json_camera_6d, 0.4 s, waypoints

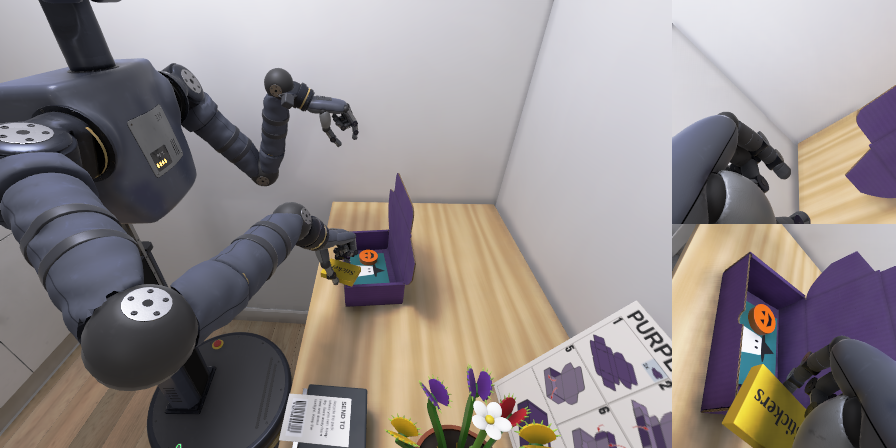R 13 106 746, 32 84 43, 43 -53 73, 33, tips 15 13 124, 15 77 125, 6 45 63, -10 43 56, -22 42 51. L 28 -236 880, 39 74 55, -92 34 18, 18, tips 15 -23 125, 15 -70 125, 6 -43 74, -10 -40 66, -22 -39 60. Base. Camera 660, -4 -82 -57
{"right": {"position": [0.013, 0.106, 0.746], "rotation": [-0.846, 0.045, 0.531, 0.429, -0.533, 0.729], "gripper": 0.033, "thumb": [0.015, 0.013, 0.124], "index": [0.015, 0.077, 0.125], "middle": [0.006, 0.045, 0.063], "ring": [-0.010, 0.043, 0.056], "little": [-0.022, 0.042, 0.051]}, "left": {"position": [0.028, -0.236, 0.880], "rotation": [0.051, 0.574, -0.817, -0.921, 0.344, 0.184], "gripper": 0.018, "thumb": [0.015, -0.023, 0.125], "index": [0.015, -0.070, 0.125], "middle": [0.006, -0.043, 0.074], "ring": [-0.010, -0.040, 0.066], "little": [-0.022, -0.039, 0.060]}, "base": [0.000, 0.000, 0.000]}

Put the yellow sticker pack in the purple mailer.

{"right": {"position": [0.095, 0.079, 0.839], "rotation": [-0.935, 0.251, 0.251, 0.066, -0.573, 0.817], "gripper": 0.018, "thumb": [0.015, 0.026, 0.123], "index": [0.016, 0.064, 0.123], "middle": [0.006, 0.044, 0.063], "ring": [-0.010, 0.043, 0.056], "little": [-0.021, 0.042, 0.051]}, "left": {"position": [0.029, -0.236, 0.881], "rotation": [0.051, 0.573, -0.818, -0.921, 0.343, 0.183], "gripper": 0.018, "thumb": [0.015, -0.023, 0.125], "index": [0.014, -0.069, 0.125], "middle": [0.006, -0.043, 0.074], "ring": [-0.010, -0.040, 0.067], "little": [-0.021, -0.039, 0.060]}, "base": [0.000, 0.000, 0.000]}
